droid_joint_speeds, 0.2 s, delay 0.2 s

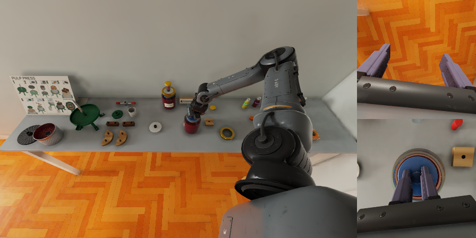R joints 45 98 -85 109 -41 -28 -26, 307 -618 158, 21 -34 -92, -85 -53 0, 20. L joints 25 4 5 79 43 -101 137, 564 343 150, 11 -9 -99, 8 -99 10, 94. Torso joints 551. Base. Head -68 54. Camera 187 -68 875, 22 -55 -81, -93 -38 0

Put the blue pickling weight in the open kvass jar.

[-0.01, -0.01, -0.01, 0.00, 0.02, 0.00, 0.00, 0.89, 0.00, 0.00, 0.00, 0.00, 0.00, 0.00, 0.00, 0.00, -0.001, 0.000, 0.000, 0.00, 0.00, 0.00]
